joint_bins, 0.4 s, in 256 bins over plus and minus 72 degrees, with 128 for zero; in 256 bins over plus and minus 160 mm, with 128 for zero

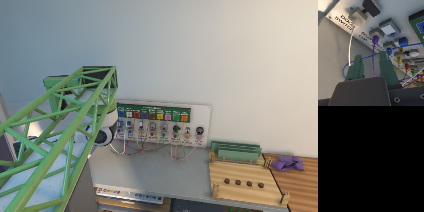R joints -90 75 112 117 108 17 118, 846 162 188, 72 -49 -49, 17 -57 81, 30. Torso joints 539. Base. Camera -387 -212 930, 91 -4 -42, -4 -100 0

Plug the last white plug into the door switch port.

122 121 120 127 85 130 125 81 127 128 128 128
